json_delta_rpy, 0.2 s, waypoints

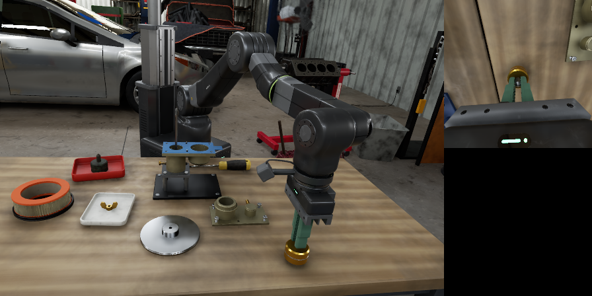R 696 -361 56, 0 0 -100, -73 68 0, 11. Base. Camera 863 -846 439, -56 73 -39, 77 63 7

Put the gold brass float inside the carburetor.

{"arm": {"position": {"x": -24.1, "y": 5.1, "z": 34.8}, "rotation": {"roll": 0.0, "pitch": -0.1, "yaw": 0.0}, "grip": 0.00}, "base": {"forward": 0.1, "left": 0.1, "turn_left": 0.0}}
